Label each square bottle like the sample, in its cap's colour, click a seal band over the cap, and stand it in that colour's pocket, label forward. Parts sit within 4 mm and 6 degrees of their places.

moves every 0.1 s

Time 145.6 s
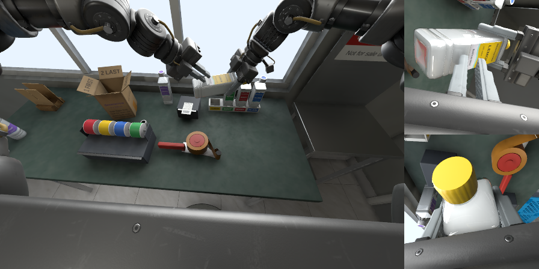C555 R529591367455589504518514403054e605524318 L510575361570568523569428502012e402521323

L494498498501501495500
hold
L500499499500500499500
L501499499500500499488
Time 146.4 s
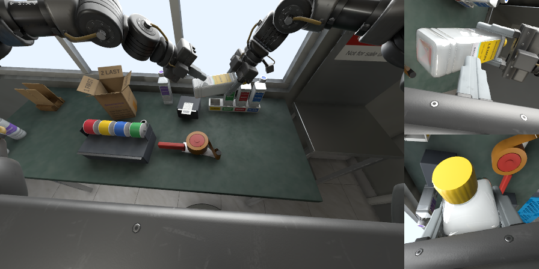C555 R529591367455589504518514403054e605524318 L508574360573564523565424501000e399523322

hold
hold
L502499500
L511499501
L524498503
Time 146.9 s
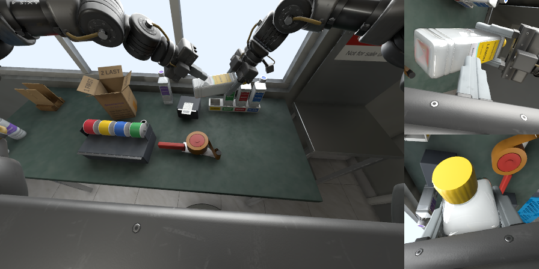C555 R529591367455589504518514403054e605524319 L510574361573564523565424501000e400523323

L537498506
L544499507e541494514
L538500506
L528500504
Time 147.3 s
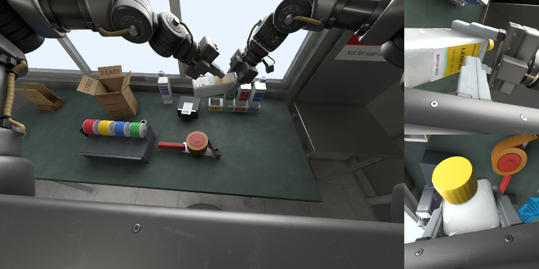C555 R529591367455589504518514403054e604524318 L525574363573564523566424502000e415521328

L514504502
L503507501
L499506501
hold
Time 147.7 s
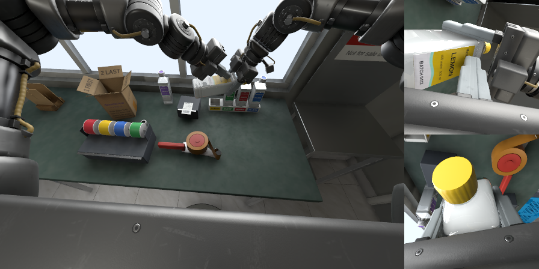C555 R529591367455589504518514403054e604524319 L529575364574564523565424501000e419523330

L500498499
L498495498
L488495497
L478499496
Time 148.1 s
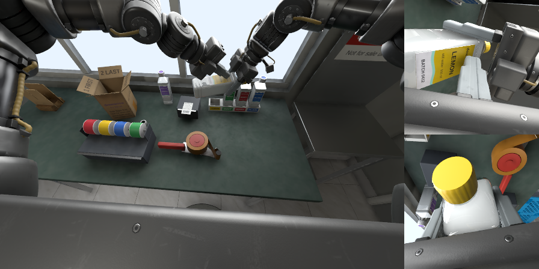C555 R529591367455589504518514403054e604524318 L527574364573564523565424502000e417522329

L482504497
L492507499
hold
hold
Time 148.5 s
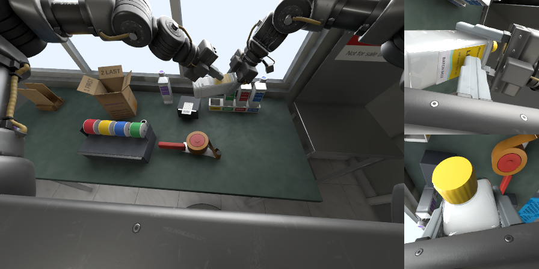C555 R529591367455589504518514403054e605524318 L523576363574563523565424501000e413524329

L501498499
L497495498
L487496496
L478499495
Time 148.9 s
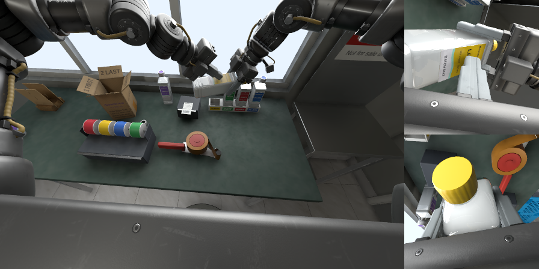C555 R529590367455589504518514403054e604524318 L521575363573564523565424501000e411523328

L482504497
L492506499e494501498
L500505500
hold
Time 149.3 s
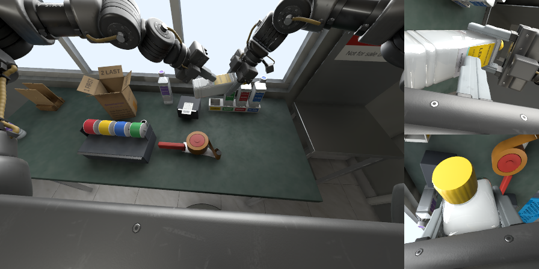C555 R529591367455589504518514403054e604524318 L517577362574564523565424501000e407524326

L501498499
L499493498
L497484496
L495477495
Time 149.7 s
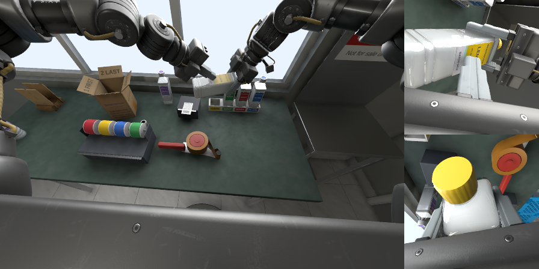C555 R529591367455589504518514403054e605524318 L516574362573564523565424502000e406522326

L494475494
L494478495
L496486497
L499494499
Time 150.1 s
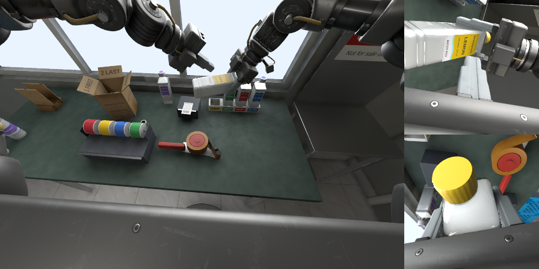C555 R529591367455589504518514403054e605524319 L514565360573564523565424501000e404517323

hold
hold
hold
R498491494505496501500 L491493496500500501540
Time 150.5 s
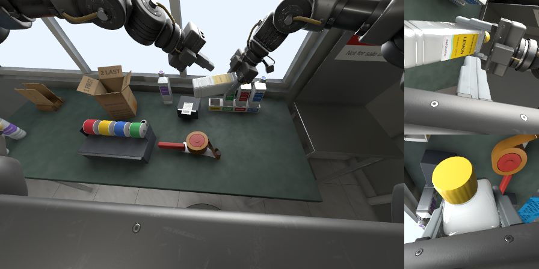C555 R529591367455589504518514403054e605524318 L514565360573564523565424502000e404517323

R496484489510491501500 L480488495499499502540
R493475484517485501500 L465490495494494506540e483484484
R491470481522480501500 L453498496488489510540e485481482
R490468482525477500500 L444508500485484514532e487482483
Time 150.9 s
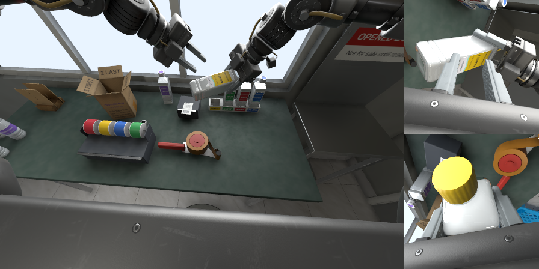C555 R526583361453587515537534414054e610519314 L501562359566571523570430513040e398512317

R490469485527477498500 L441519504484481516500e492485487
R491473492527477496500 L442530507485480517500
R491477496527477495500 L443537508486480517500
R491480501528478494500 L446543509488479517500
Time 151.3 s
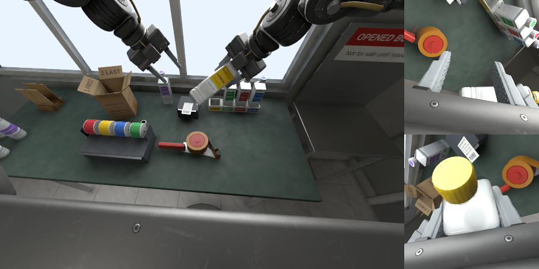C555 R522572357451581532564559450054e613512310 L477573361542588521575453546058e395509314

R491482504528479492500 L449547509490479517500
R492486508528480490500e496490497 L453549509491480517500e513507510
R492490511528481489500e495493498 L456551509492480516500
R492494514528481488500 L458553510494479517500
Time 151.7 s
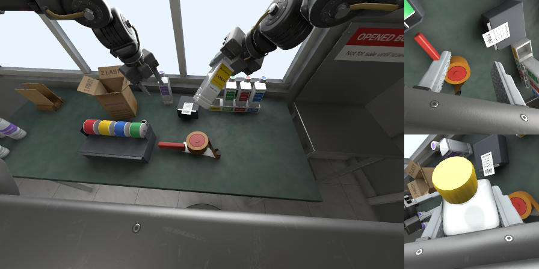C555 R519566361450571549581559497054e612508308 L457593365515597516566477572058e398512318

R493497517528482486500 L461554510496479517500
R493501520528483484500 L463555510497479517500
R494503521527484484500 L465556510498479517500
R494506521525486484500 L467556510499479518500
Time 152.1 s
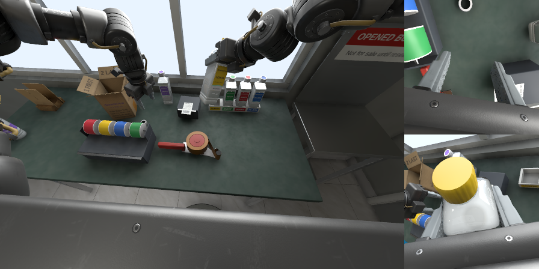C555 R516566367451561562587536534054e609510311 L443612369491599512548494588058e407522326

R495508520523488485500e491509509 L470555509501479518500e537536522
R496507516518491487500e492507507 L475551508502480518500e540537520
R498505510512494491500 L479543507503482517500
R499502504506497496500 L486531504503486513500
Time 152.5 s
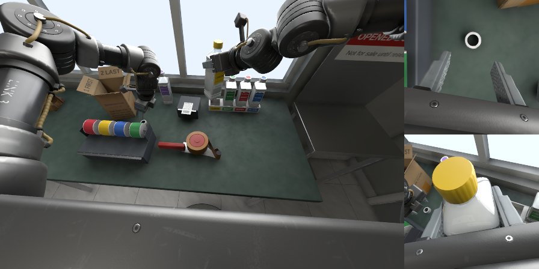C555 R514570376452550572584503554054e606514314 L431636373461592505518502598058e422537334

L491521502503490509500
R501498499500500499500 L496510501502495505500
R500498498
hold
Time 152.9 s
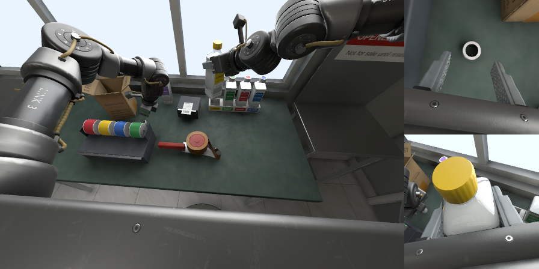C555 R514570376452550572584500555054e606514314 L428642374453588503508500600058e428544336

hold
hold
hold
hold
R500498497
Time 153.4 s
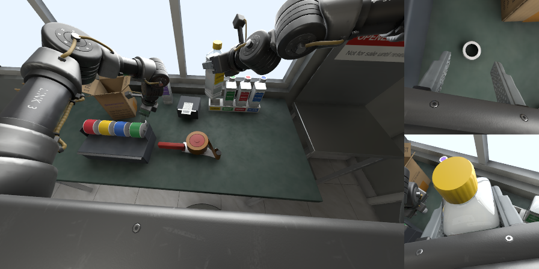C555 R514570376452550572584501555054e606514314 L428642374453588504508500600058e428544336

hold
hold
hold
L496507500
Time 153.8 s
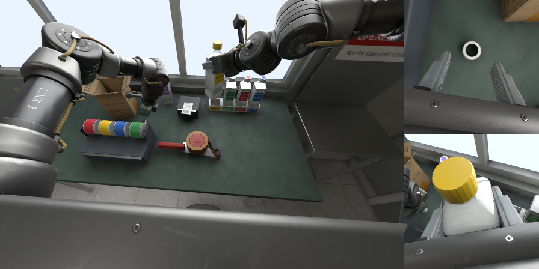C555 R514570376452550572584501555054e606514314 L428642374453588504508500600058e428544336

L492514500
L489518500
L489518501
R500498499 L490518501
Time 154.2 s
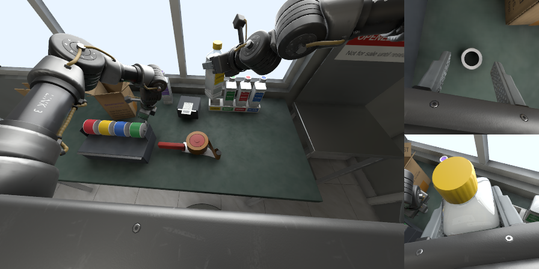C555 R514570376452550572584501555054e606514314 L424650374453588503508501600058e427549336

L491517501
L492516500
L493513500
L496508500
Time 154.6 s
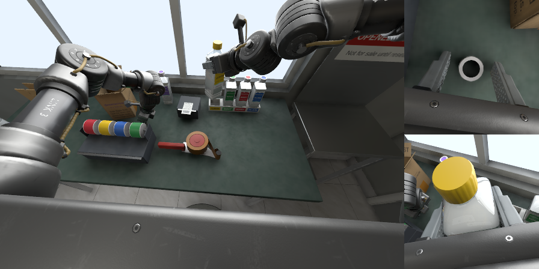C555 R514570376452550572584501555054e606514314 L421656374453588503508501600058e426554336

hold
L500499499
L500499499500500500460
L500499499500500500460
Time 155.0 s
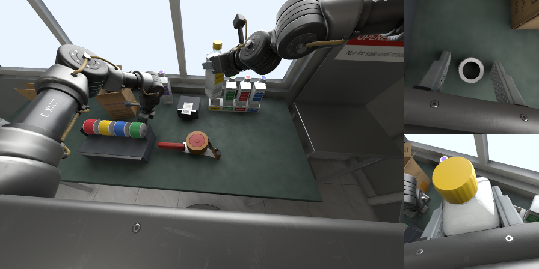C555 R514570376452550572584501555054e606514314 L420656375453588503508500600050e426555336

L500499499500500500460
L500499500501500500460
L500499500501500500490
L500499500500500500490
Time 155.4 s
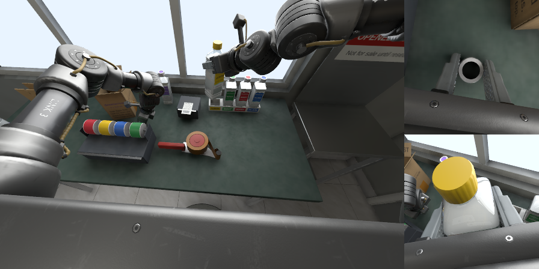C555 R514570376452550572584501555054e606514314 L420656374453588504508500600033e425555336

L500499499500500500490
L500500499
hold
hold
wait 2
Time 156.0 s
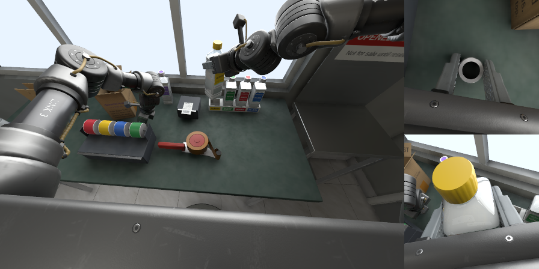C555 R514570376452550572584501555054e606514314 L420656374453588504508500600033e425555336

L501488500499501499500
L504477500498504499500
L513473499494513496500e496472499
L522476497490523493500
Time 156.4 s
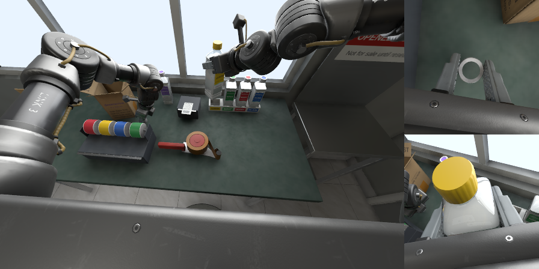C555 R514570376452550572584501555054e606514314 L423649374456590504517503599033e424548336

L529475498488530491500
L532473497488533490500
L534469497489535489500e487476494
L536465497491536489500
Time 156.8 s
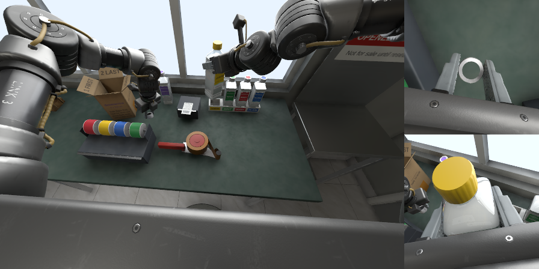C555 R514570376452550572584501555054e606514314 L437636373473596506565513575033e421537334

L537462497492536490500
L538459496494535490500
L540457496495536490500
L539455496497536490500
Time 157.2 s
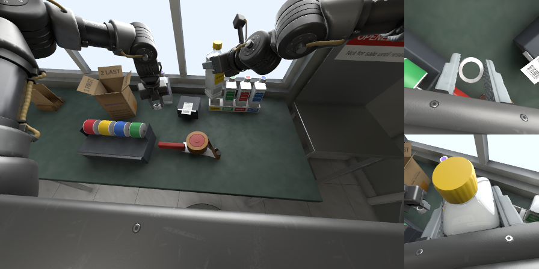C555 R514570376452550572584501555054e606514314 L454619372491599508595506531033e419524331

L539454497499536491500
L539452496500536491500e503468488
L539451496501537491500e505469488
L539450496503537491500e502471487
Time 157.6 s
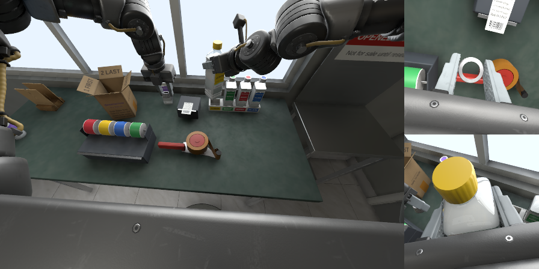C555 R514570376452550572584501555054e606514314 L470599371508599509598494479033e420512326

L539450496505537490500e502474487
L537451496506536491500
L535452497508535491500
L535452497509535491500
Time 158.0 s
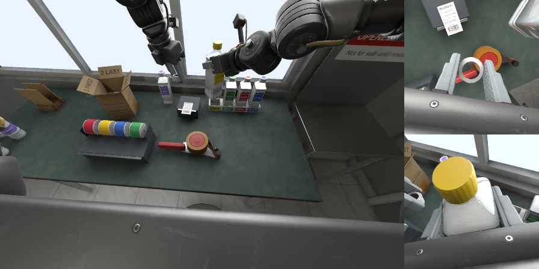C555 R514570376452550572584501555054e606514314 L485579370526596510573487433033e421501320

L533455497511535491500
L532455497513534491500
L531454497513532492500
L531452497512528493500
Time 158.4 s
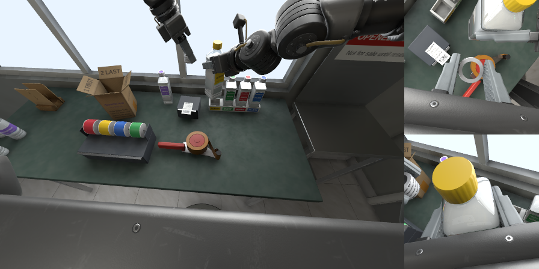C555 R514570376452550572584500555054e606514314 L499560369541590510532496405033e422494316

L531453497508518495500
L528456497504508497500
L519467499
L509480500
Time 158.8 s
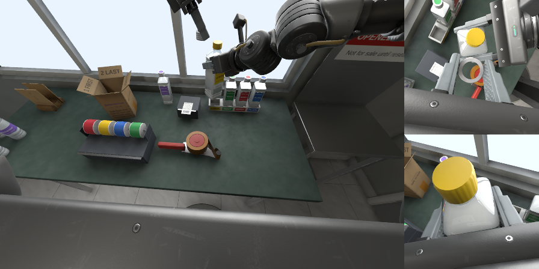C555 R514570376452550572584501555054e606514314 L508544368546588510521500402033e429488313

L502492501
hold
hold
hold
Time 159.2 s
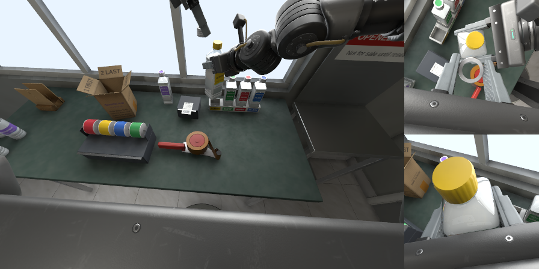C555 R514570376452550572584501555054e606514314 L508543368546588510521500402033e431487312

hold
hold
L509500501
L518502503
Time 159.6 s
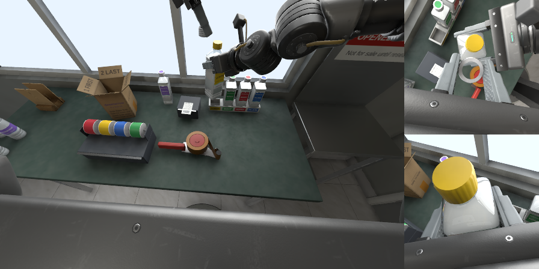C555 R514570376452550572584500555054e606514314 L511543369546588510521500402033e433488312

L525504503
L526504503
L519506502
L510508501
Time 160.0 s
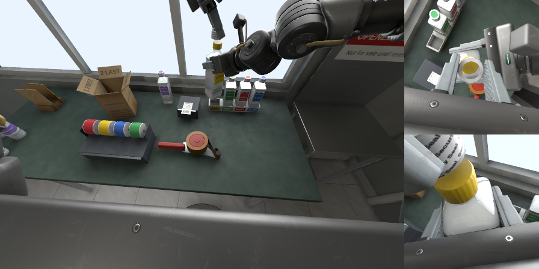C555 R514570376452550572584501555054e605514314 L519546370546588510521500402033e440489314

L503509500
L500510500
L499511500
L500512499
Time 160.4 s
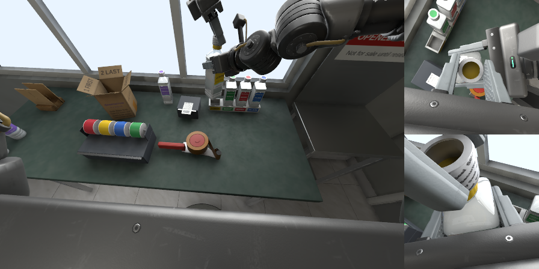C555 R514570376452550572584501555054e606514314 L520549371546588510521500402033e441491316

L500513499
L500513499
L499513499
L499515499
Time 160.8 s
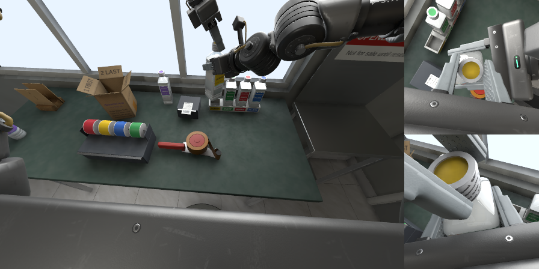C555 R514571376452550572584500555054e606515314 L520554371546588510521500402033e439493318

L500517499
L500518499
L500512498499500502500
L500506498
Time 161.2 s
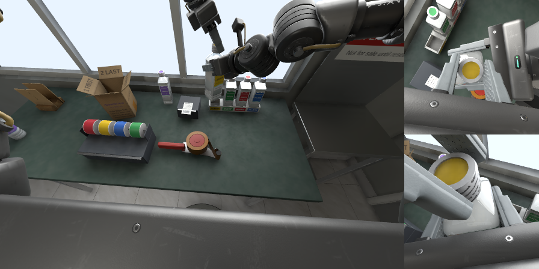C555 R514572376452550572584500555054e606515315 L520555371546588511521501402033e438494318

L501501498
L501497498
L501495498
R501498498500500499500 L501494498
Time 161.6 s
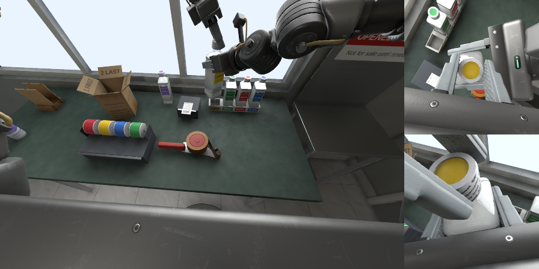C555 R514569376452549573584501555054e606514314 L520552371545589510521501402033e440493317

L500495499
hold
L500497499
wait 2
L500499499500500500500
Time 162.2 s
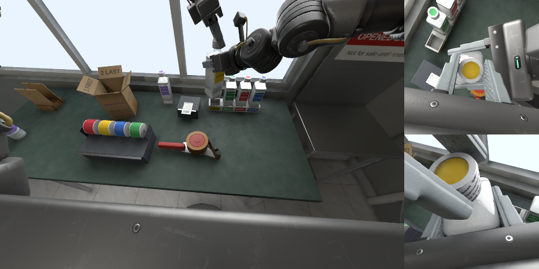C555 R514569376452550572584501555054e606513314 L520552371545589510521500402033e441492317

hold
hold
hold
L500498499500500500517
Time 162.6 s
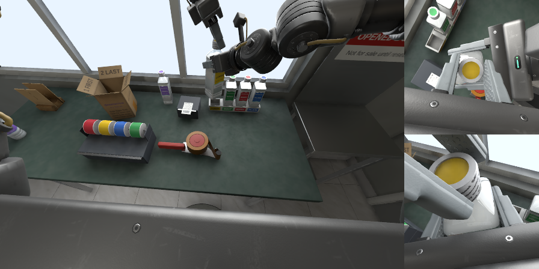C555 R514569376452550572584501555054e606514314 L520552371545589510521501402033e441492317

hold
hold
hold
L499500499
L496493499
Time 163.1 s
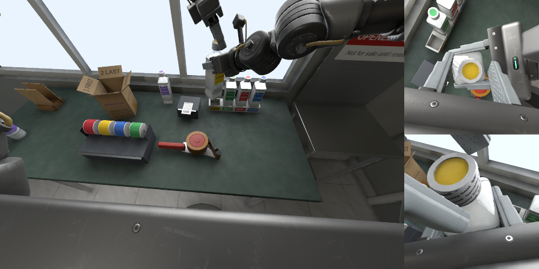C555 R514570375452550572584500555054e606514314 L520551370545589510521501402050e441492317

L492483498
L487473496
R500498499 L484468495
R502505503500503500500 L479467496
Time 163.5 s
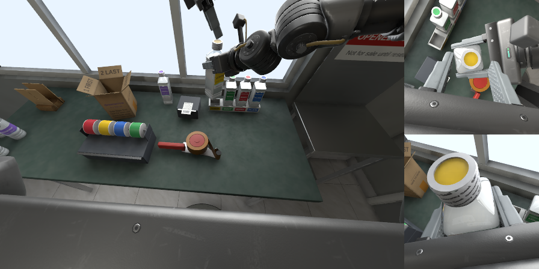C555 R514570376452550572584500555054e606514314 L515542370545589510521501402050e438488313

R504515509499508500500 L475469498
R508529518499514499500 L476477500
R510539525499518499500 L479489502
R513547529499522499500 L485497503499500500500
